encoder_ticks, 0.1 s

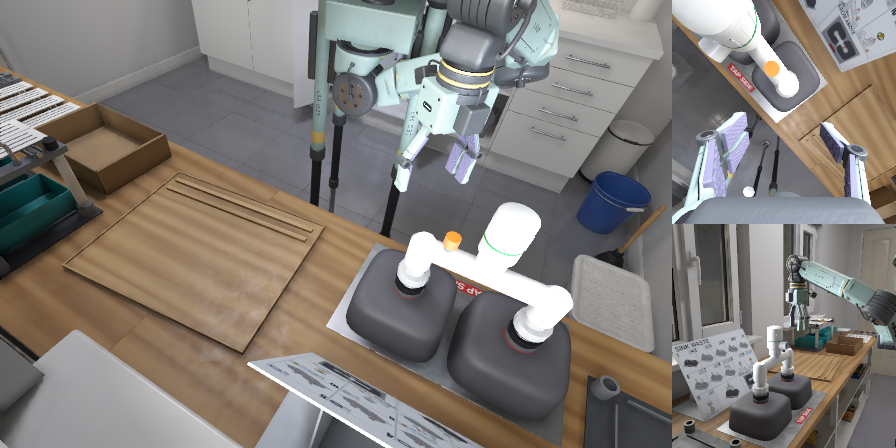R joints -81 114 62 95 61 113 115, 615 201 319, 0 0 -100, 64 -77 0, 90. Torso joints 610. Base. Camera 1087 167 659, -68 -15 -72, -29 95 7
1126,3346,2759,3124,2747,3331,3354,90,610,0,0,2048

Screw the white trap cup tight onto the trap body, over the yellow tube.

done
